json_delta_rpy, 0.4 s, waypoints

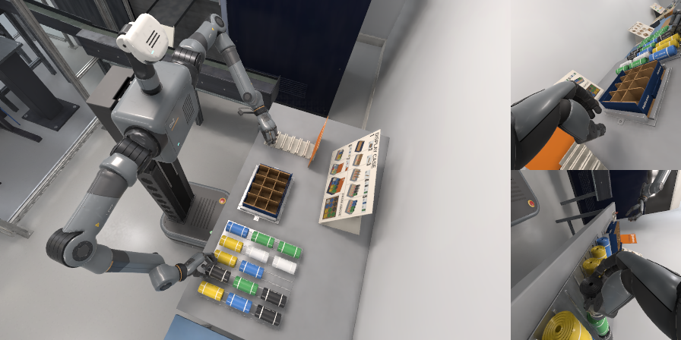R 321 -415 53, 65 -6 -76, 12 99 2, 40, tips 17 19 124, 26 76 125, 6 74 125, -14 43 57. L 413 227 129, 30 -29 -91, -65 63 -42, 20, tips 17 -29 123, 25 -65 124, 6 -65 124, -13 -40 66. Base. Camera 535 -560 1275, -11 47 -88, 97 26 2

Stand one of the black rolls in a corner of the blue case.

{"right": {"position": {"x": 7.6, "y": 21.6, "z": 45.3}, "rotation": {"roll": 13.1, "pitch": -1.4, "yaw": -9.0}, "grip": 0.26, "thumb": {"thumb_x": 4.1, "thumb_y": 34.8, "thumb_z": -11.0}, "index": {"index_x": -1.0, "index_y": -17.2, "index_z": -4.0}, "middle": {"middle_x": 0.0, "middle_y": -16.8, "middle_z": -5.1}, "ring": {"ring_x": 0.0, "ring_y": 1.0, "ring_z": -1.0}}, "left": {"position": {"x": 0.5, "y": 0.2, "z": -0.5}, "rotation": {"roll": 0.0, "pitch": 0.1, "yaw": -0.5}, "thumb": {"thumb_x": 0.1, "thumb_y": 0.0, "thumb_z": 0.0}, "index": {"index_x": -0.2, "index_y": -0.1, "index_z": 0.0}, "middle": {"middle_x": 0.0, "middle_y": -0.1, "middle_z": 0.0}, "ring": {"ring_x": 0.0, "ring_y": -0.1, "ring_z": 0.0}}}
